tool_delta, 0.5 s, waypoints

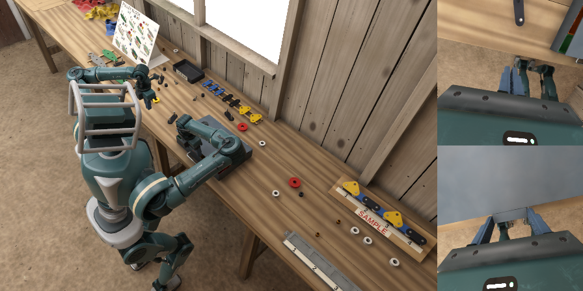R -107 1172 949, 13 99 11, 68 0 -74, 70. L -340 1096 1161, 0 100 0, 66 1 -75, 3. Base. Camera 1274, 1 77 64, 100 -1 0

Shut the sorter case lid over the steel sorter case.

R490499542499492500514 L500500500500500500504 B500500500
